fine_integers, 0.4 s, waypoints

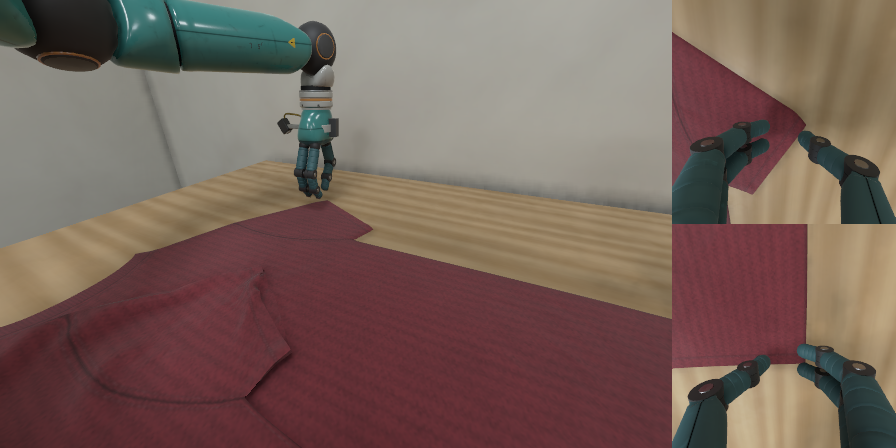R 475 -229 51, 0 0 -100, 100 0 0, 29, tips 0 -24 145, 12 22 146, -12 22 146. L 602 278 45, -2 -1 -100, 100 0 -2, 30, tips 0 24 146, 12 -23 146, -12 -23 146. Base. Head 26 29. Camera 187 39 216, 79 38 -48, 43 -90 0
47457,-22948,5101,-22200,-22210,-82,2867,0,-2362,14510,1151,2232,14646,-1152,2200,14617,60189,27821,4496,-22208,-22169,293,3046,0,2408,14552,1151,-2345,14616,-1151,-2349,14617,0,0,0,4498,4982

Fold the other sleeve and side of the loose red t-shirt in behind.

47430,-22994,4641,-22207,-22210,-80,2921,0,-2395,14518,1152,2241,14643,-1152,2238,14627,60134,27895,4050,-22145,-22279,302,3036,0,2389,14567,1152,-2372,14654,-1151,-2377,14654,1,1,0,4496,4981
